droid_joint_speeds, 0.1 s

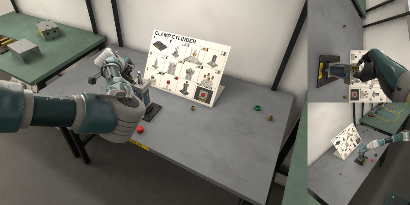R joints 51 29 -70 83 23 -49 3, 661 -65 196, 40 -35 -85, 65 76 -1, 11, tips 14 28 125, 16 63 125, 7 45 63, -10 42 56, -22 41 51. Torso joints 899. Base. Camera 56 -583 771, 61 42 -67, 52 -85 -6

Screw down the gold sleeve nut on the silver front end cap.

[0.46, 0.28, -0.62, -0.21, 1.91, 0.92, -2.01, 0.90, 0.000, 0.000, 0.000, 0.000, 0.000, 0.000, 0.000, -0.020, 0.014, 0.000, 0.000, 0.000, -0.001, -0.003, 0.022, 0.000, 0.000, 0.000, 0.00]
